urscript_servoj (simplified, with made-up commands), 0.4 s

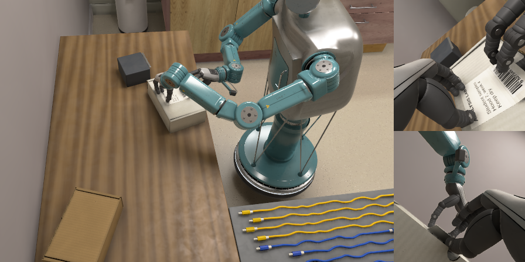R joints 51 15 -78 109 -56 -69 82, 548 50 881, 86 21 -47, 45 11 89, 23, tips 15 26 123, 21 64 125, 4 64 125. L joints 82 19 -53 68 75 -75 -29, 644 73 870, 3 2 -100, -39 92 1, 41, tips 15 -19 124, 22 -75 125, 4 -74 125. Torso joints 189. Base. Camera 731 1087 1940, -14 -60 -79, -99 15 6
right: servoj([0.8861, 0.2589, -1.3631, 1.9075, -0.9777, -1.2041, 1.4313])
right: rq_move(194)
right: set_thumb([0.015, 0.026, 0.123])
right: set_index([0.021, 0.064, 0.125])
right: set_middle([0.004, 0.064, 0.125])
left: servoj([1.4386, 0.3338, -0.9276, 1.1953, 1.3138, -1.3036, -0.5122])
left: rq_move(147)
left: set_thumb([0.015, -0.019, 0.124])
left: set_index([0.022, -0.075, 0.125])
left: set_middle([0.004, -0.074, 0.125])
set_torso([0.189])
set_base([0.000, 0.000, 0.0000])

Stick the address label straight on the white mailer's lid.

right: servoj([0.8545, 0.4571, -1.3522, 2.1632, -0.9434, -1.2379, 1.3864])
right: rq_move(189)
right: set_thumb([0.016, 0.024, 0.124])
left: servoj([1.4451, 0.3432, -0.9453, 1.2334, 1.2681, -1.3165, -0.4204])
left: rq_move(136)
left: set_index([0.020, -0.081, 0.126])
left: set_middle([0.003, -0.077, 0.126])
set_base([0.000, 0.000, 0.0002])
